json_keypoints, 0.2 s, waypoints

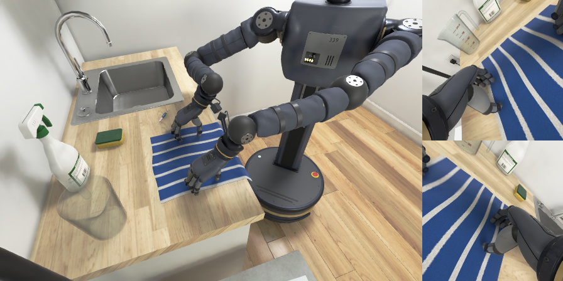R 506 -354 925, 1 0 -100, 70 -72 1, 56, tips 15 11 125, 21 82 125, 4 83 126, -12 83 122, -28 85 109. L 655 -203 925, 0 0 -100, -69 72 0, 56, tips 14 -12 124, 21 -82 125, 4 -83 125, -12 -83 122, -28 -85 109. Camera 972 12 1482, -61 -36 -71, -46 89 -5
{"right": {"points": [504.7, -353.8, 1045.2, 479.2, -326.6, 924.9, 532.3, -381.3, 925.5], "thumb": [15.0, 11.2, 124.6], "index": [21.0, 82.3, 125.1], "middle": [4.0, 82.6, 125.5], "ring": [-12.4, 82.8, 121.7], "little": [-27.6, 85.2, 108.9]}, "left": {"points": [654.8, -202.7, 1044.8, 628.9, -175.6, 924.7, 681.3, -230.1, 924.9], "thumb": [14.5, -11.8, 124.4], "index": [20.9, -82.1, 125.1], "middle": [4.1, -82.7, 124.7], "ring": [-12.4, -83.0, 121.6], "little": [-27.5, -85.2, 108.8]}}

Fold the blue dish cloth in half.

{"right": {"points": [505.4, -354.3, 1042.8, 480.0, -327.5, 922.7, 531.9, -380.8, 922.9], "thumb": [14.9, 13.7, 124.6], "index": [21.0, 79.8, 125.1], "middle": [4.0, 80.0, 125.7], "ring": [-12.5, 80.2, 121.7], "little": [-27.6, 82.2, 108.9]}, "left": {"points": [655.9, -203.5, 1041.5, 630.3, -177.1, 921.5, 681.6, -229.9, 921.5], "thumb": [15.1, -14.6, 124.4], "index": [20.9, -79.6, 125.1], "middle": [4.1, -80.0, 125.2], "ring": [-12.4, -80.4, 121.6], "little": [-27.5, -82.2, 108.8]}}
